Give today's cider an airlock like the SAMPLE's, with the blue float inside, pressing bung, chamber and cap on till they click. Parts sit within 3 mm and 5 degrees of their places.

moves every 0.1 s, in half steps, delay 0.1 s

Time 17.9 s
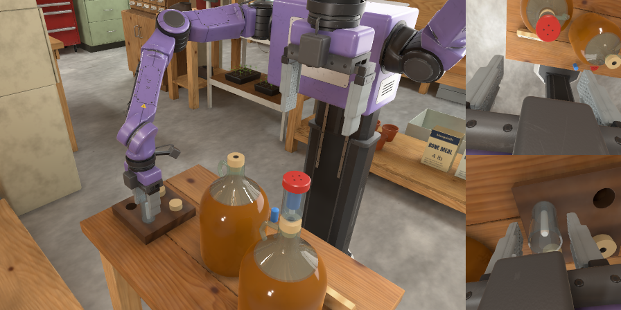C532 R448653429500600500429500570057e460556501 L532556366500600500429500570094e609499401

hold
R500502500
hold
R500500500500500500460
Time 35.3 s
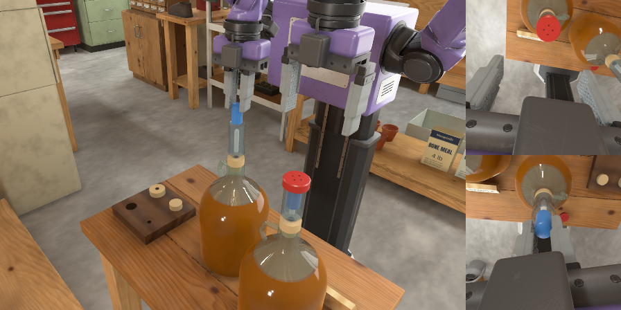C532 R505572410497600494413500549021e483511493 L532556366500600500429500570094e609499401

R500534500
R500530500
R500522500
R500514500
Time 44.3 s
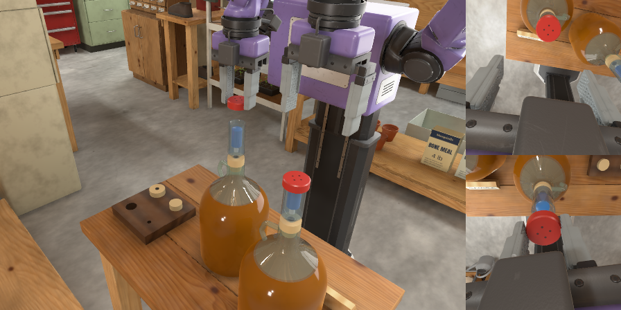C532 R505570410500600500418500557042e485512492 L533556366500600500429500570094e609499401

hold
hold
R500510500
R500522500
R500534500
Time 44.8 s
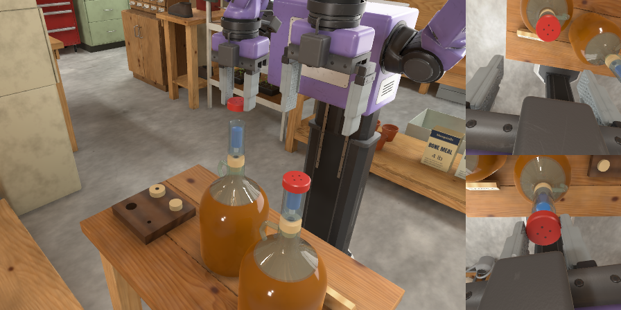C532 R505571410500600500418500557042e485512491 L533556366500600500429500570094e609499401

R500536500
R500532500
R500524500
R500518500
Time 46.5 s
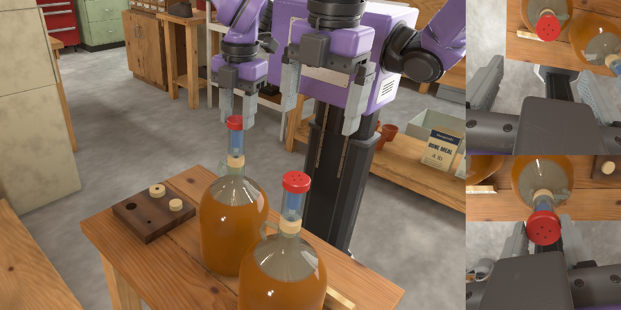C532 R505581410500600500418500557042e483515490 L533556366500600500429500570094e609499401

R500524500
R500526500
R500528500
R500530500
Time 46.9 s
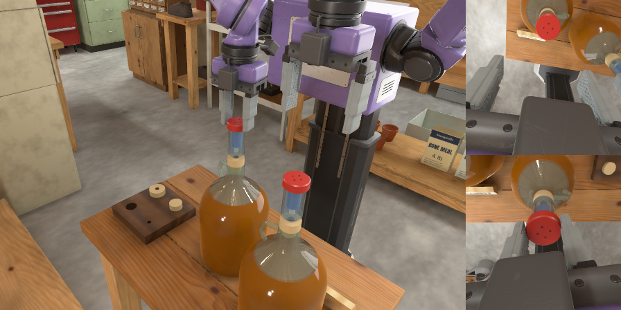C532 R505581410500600499418500557042e483515490 L533556366500600500429500570094e609499401

hold
hold
R500516500
R500506500
R500500500
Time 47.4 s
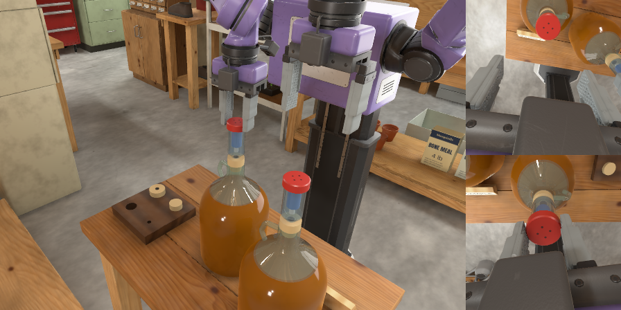C532 R505582410499600499418500557042e482516490 L533556366500600500429500570094e609499401

R500496500
hold
hold
hold
R500498500500500500521
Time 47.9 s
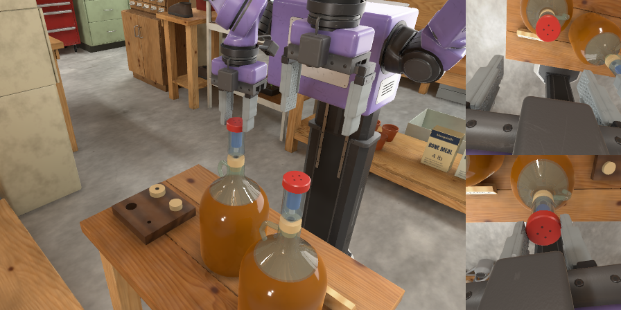C532 R505582410500600500418500557042e482516490 L532556366500600500429500570094e609499401

R500496500
R500482500
R500466502
R502444510
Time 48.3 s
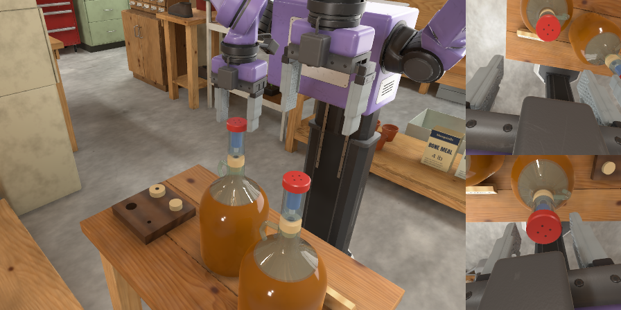C532 R505580410500600500418500557063e483515490 L533556366500600500429500570094e609499401

R503430522
R509430545
R512440567
R513458579
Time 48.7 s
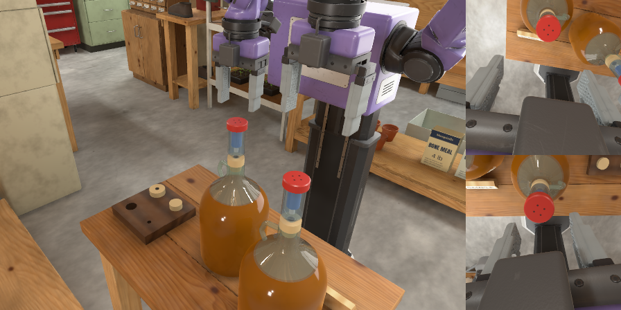C532 R505570414500600500418500557063e483511494 L533556366500600500429500570094e609499401

R512474577
R510486561
R506494542
R504498524
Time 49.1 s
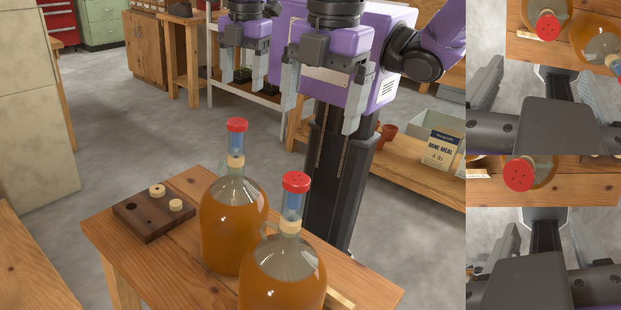C532 R507566425500600499418500557063e480506504 L532556366500600500429500570094e609499401

hold
hold
hold
R500500500
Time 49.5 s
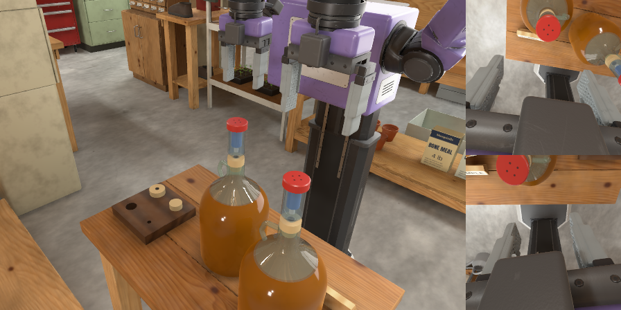C532 R507565427500600500418500557063e479506506 L532556366500600500429500570094e609499401

hold
hold
hold
hold
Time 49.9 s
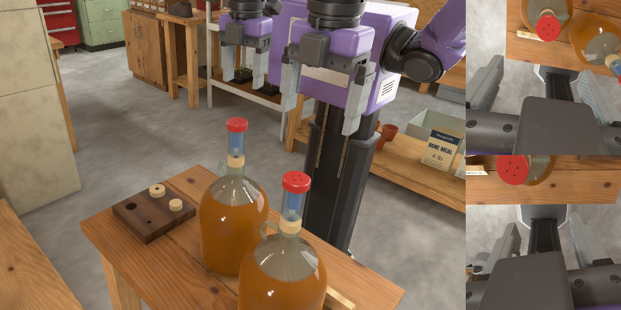C532 R507565427500600500418500557063e479506506 L532556366500600500429500570094e609499401

hold
hold
hold
hold
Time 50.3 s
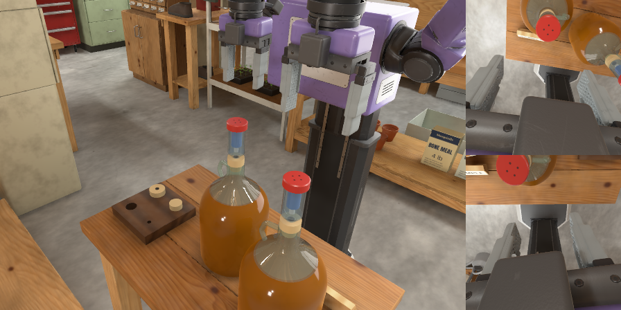C532 R507565427500600500418500557063e479506506 L532556366500600500429500570094e609499401

done
